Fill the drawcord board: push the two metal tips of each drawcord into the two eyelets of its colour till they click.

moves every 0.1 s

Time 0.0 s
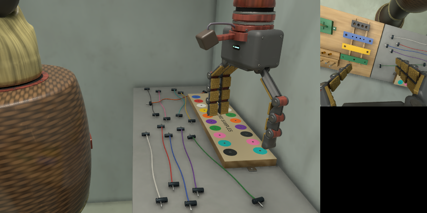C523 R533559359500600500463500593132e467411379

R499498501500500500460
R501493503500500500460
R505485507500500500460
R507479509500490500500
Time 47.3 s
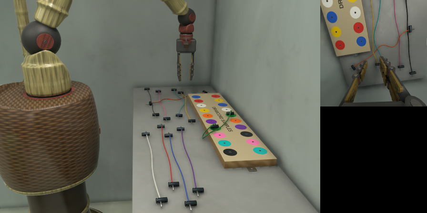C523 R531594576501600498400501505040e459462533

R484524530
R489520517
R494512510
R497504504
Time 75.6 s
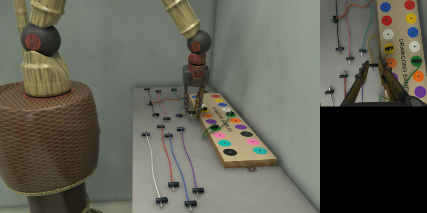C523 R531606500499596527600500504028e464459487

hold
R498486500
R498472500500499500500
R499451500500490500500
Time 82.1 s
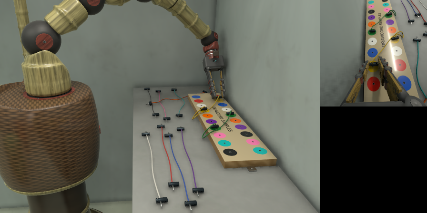C523 R567607545510582444400507493029e482495542

R500500498524498502500
R500500496525498502500
R500500496526498502500
R500501496525499502500
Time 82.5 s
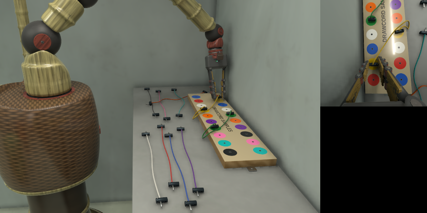C523 R567607544509597476401507492029e480483529

R500502496523499502490
R500502497518499501490
R500503498514499500490
R499503499508499500500
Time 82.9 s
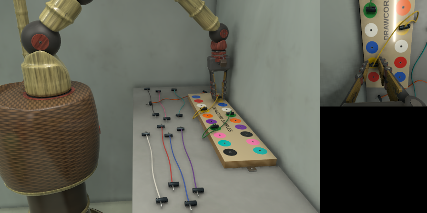C523 R567608543507600499401507493028e480478520

R499504499504500500500
R498504499
R498505498
hold
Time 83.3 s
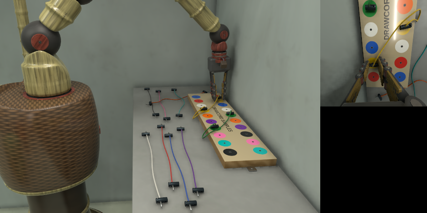C523 R567609543508600501401508493027e480478518

hold
R499502498499500500510
R499500499499500500507
hold
R499498498500500500500
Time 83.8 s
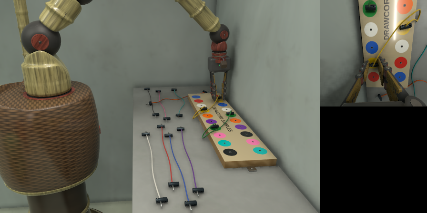C523 R567609543507600501401507493027e480478518

R501490496
R502482495
R501482496
hold
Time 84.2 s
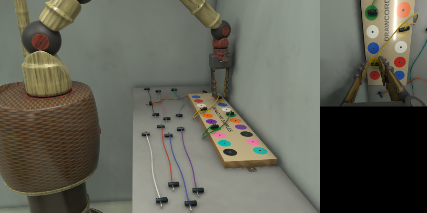C523 R568604542508600501401508493034e479475517

R499498499
R500500499500500500479
hold
R499498499
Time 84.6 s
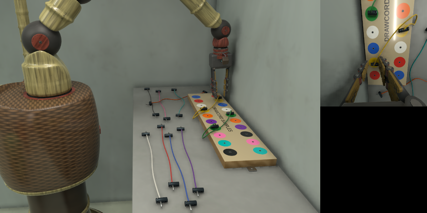C523 R568604542507600501401507493034e479475517

hold
hold
hold
hold
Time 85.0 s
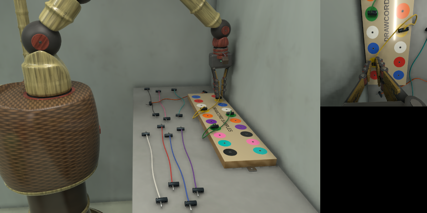C523 R568604542507600501401507493013e479475517

hold
R499499499
R498504499
R498509499
R497511499
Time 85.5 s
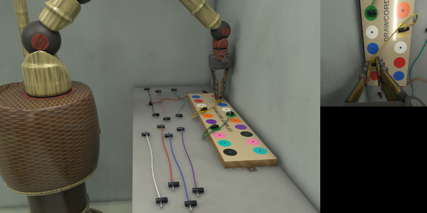C523 R567605542507600501401507493013e479476517

R496512498
R495516498
R495519498
R495519498499500501500
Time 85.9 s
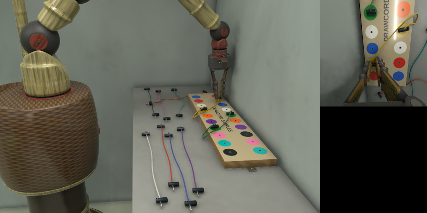C523 R567606542508600502401508493013e480476517

hold
hold
R494523497
R493526497
